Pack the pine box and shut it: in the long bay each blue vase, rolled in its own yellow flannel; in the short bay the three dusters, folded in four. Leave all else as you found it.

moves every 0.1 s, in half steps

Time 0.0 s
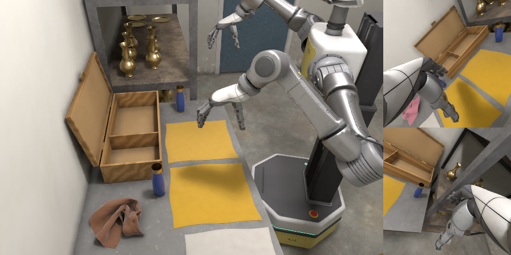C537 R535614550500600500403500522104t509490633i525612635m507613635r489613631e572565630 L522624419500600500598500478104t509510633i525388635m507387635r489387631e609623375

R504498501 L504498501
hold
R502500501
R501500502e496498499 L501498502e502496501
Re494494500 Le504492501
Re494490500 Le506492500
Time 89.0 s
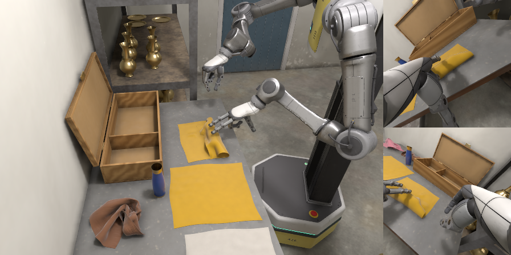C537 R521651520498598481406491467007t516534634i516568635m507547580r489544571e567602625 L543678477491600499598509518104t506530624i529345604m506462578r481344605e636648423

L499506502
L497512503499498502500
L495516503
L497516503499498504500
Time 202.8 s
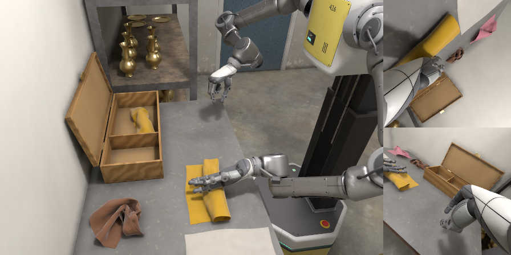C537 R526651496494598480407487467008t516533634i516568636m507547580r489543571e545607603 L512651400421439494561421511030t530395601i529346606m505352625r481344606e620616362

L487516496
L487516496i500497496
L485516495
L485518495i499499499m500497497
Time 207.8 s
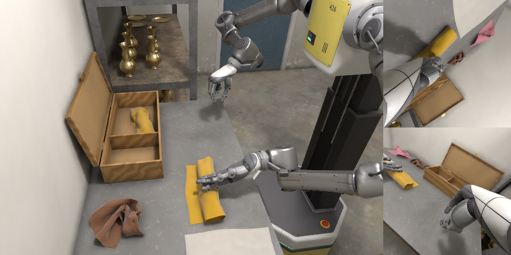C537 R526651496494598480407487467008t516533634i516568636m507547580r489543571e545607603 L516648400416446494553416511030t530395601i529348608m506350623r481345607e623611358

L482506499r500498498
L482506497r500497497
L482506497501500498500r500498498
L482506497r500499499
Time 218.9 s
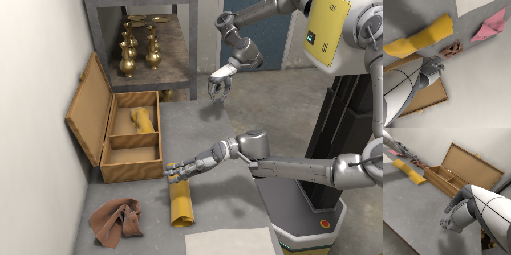C537 R526651496494598480407487467008t516533634i516568636m507547580r489543571e545607603 L491633391417451474552415494032t530395601i529345605m506350624r481343605e611608359

Lt491540529i498517517m500511506r502506506
Lt484577536i497532526m501523510r504519516
Lt482599523i497534523m501527510r506528520
Li498522513m501525506r506530518
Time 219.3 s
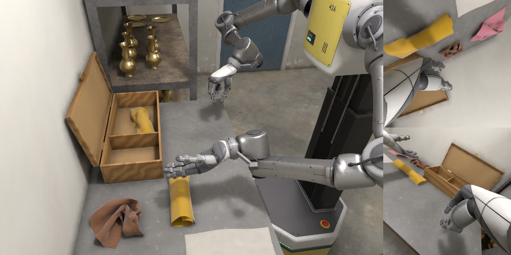C537 R526651496494598480407487467008t516533634i516568636m507547580r489543571e545607603 L491633391417451474552415494074t516463637i526374629m506371633r485361620e611608359

Li499514506m500516502r504523511
Lt497520496r502516506
Li500503501
Lt500502499i500501500m500502500r500506501
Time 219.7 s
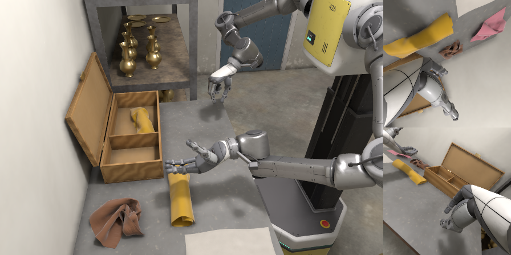C537 R526651496494598480407487467008t516533634i516568636m507547580r489543571e545607603 L491633391417451474552415494104t509509633i525390636m506387635r489385631e611608359

L502498501504498499500t501497500i500502499m500505500r500506500
L503496497508496500500i500501500m500505500
L506494494513494500500i500500499m500505500r500504500
L507494490518492501500i500503499m500505500r500504500
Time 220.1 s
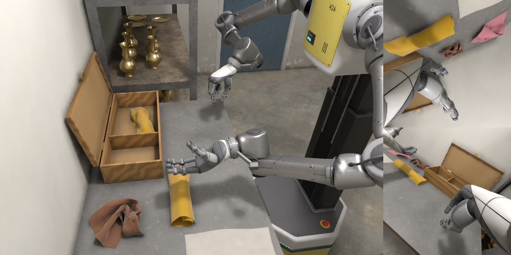C537 R526651496494598480407487467008t516533634i516568636m507547580r489543571e545607603 L491633390417452470552415491098t509506633i525392636m506392635r489391632e611608359

L508494486525490501500m500505500r500504500
L509494484527488502500t499504500i500502500m500501500r500504500
L508492486529488502500t499497501i500502501m500502500
L508494488529488500500t500502499i500502500r500501500
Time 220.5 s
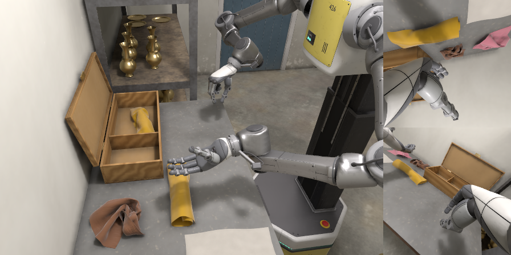C537 R526651495494598480407487467008t516533634i516568636m507547580r489543571e545607603 L492632386421458456554418480095t509507634i525395635m506396635r489396632e613609359

L508494488529488500500t501496500
L508492488529488502500
L509494490529488502500t501497500
L509494492529488502500i500501500m500501500
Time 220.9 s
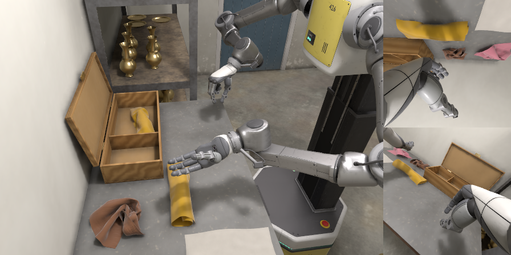C537 R526651496494598480407487467008t516533634i516568636m507547580r489543571e545607603 L494632382425469441557425467090t510503634i524398635m506397635r489396632e615611360

L510496495527488500500t500491501i500505501m500503500e498502501
L509494497527486500500t500498500i500499500m501500500e495502503
L509494498529486500500m500499500e496506505
L509496498529486502500
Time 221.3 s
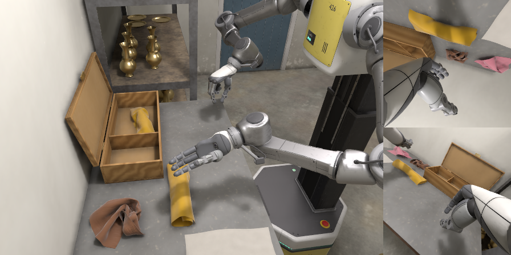C537 R526651496494598480407487467008t516533634i516568636m507547580r489543571e545607603 L496632380432483429561433458083t511498634i525400636m507399635r489396632e615611360

L509500498527486502500
L509502498527486500500
L509502498527486500500
L509502498527486502500
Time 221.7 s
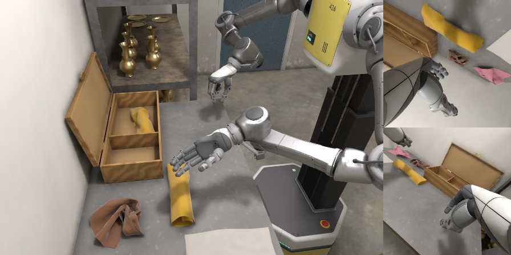C537 R526651496494598480407487467008t516533634i516568636m507547580r489543571e545607603 L498633379440499420566443451087t510500634i525397635m506397635r489396632e615614361

L509506498529486500500
L509506498529486500500
L506506500527486500500
L504506499527486502500
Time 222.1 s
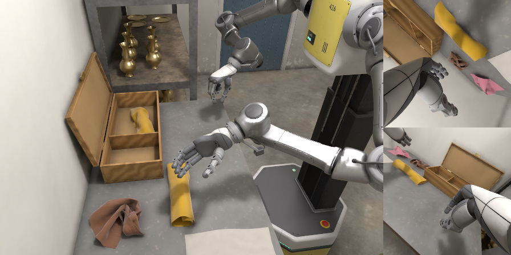C537 R526651496494598480407487467008t516533634i516568636m507547580r489543571e545607603 L500636378449518416572456447087t510500634i525397635m506397635r489396632e615616363

L502504501527486502500
L501506502527486500500
L501506504527486500500
L500506506529486502500
